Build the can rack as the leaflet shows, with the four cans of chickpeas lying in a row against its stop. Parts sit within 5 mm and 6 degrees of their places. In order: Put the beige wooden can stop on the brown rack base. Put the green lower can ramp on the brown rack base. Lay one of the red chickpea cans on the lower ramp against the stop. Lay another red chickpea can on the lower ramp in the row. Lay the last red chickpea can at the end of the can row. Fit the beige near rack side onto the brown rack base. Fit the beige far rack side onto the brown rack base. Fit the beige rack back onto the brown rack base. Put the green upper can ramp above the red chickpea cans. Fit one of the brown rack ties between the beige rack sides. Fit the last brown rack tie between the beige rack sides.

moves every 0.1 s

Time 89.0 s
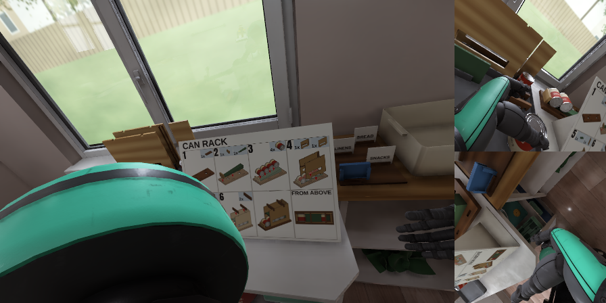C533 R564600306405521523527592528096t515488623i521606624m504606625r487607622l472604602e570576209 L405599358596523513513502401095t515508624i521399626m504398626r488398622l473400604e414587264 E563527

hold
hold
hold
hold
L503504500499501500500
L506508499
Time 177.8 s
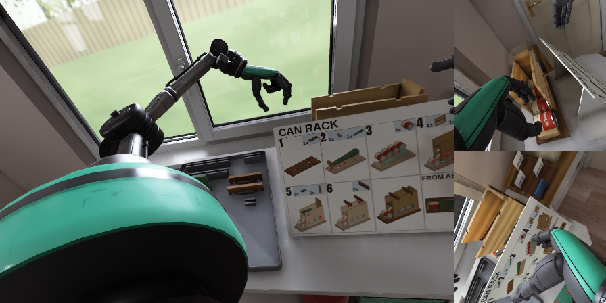C533 R585545331428547552563575519096t515488623i521606624m504606625r487607622l472604602e568522225 L520559391520596483402520502041t515480625i524426626m506422626r490460566l479461559e440535339 E563527

L451511509489486494500t500498500i500503500m500505500
L449512508490486494500t500500499i500502500m500500499
L448513507490486494500t501494499i500504499m500501499r500500499l500500499e483539482
L447514505490486494500t500500499i500501500m500501500r499500500l501500500e483532481
L445514503490486495500t500496500i500502500m500503500r500500499l500500499
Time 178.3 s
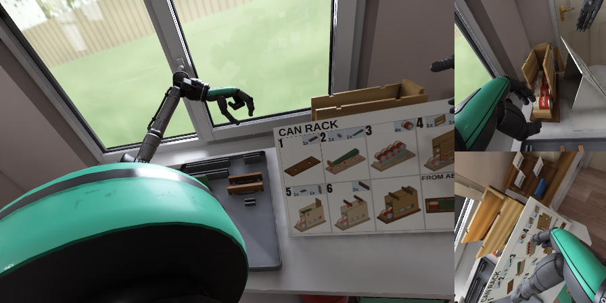C533 R585545331428547552563575519096t515488623i521606624m504606625r487607622l472604602e568521225 L494566395538589473409530472036t515478624i524429625m506426625r490460566l479461559e430558331 E563527

L444515502489485495500t500501500i500498500m500501500r500500501l500500501
L444515501489485494500t500499500i499500500r501500500
L444516500490486494500t500502500i500498500r500500501
L445516498490486494500i500499500e486513480
L446517497490486494500r499500500
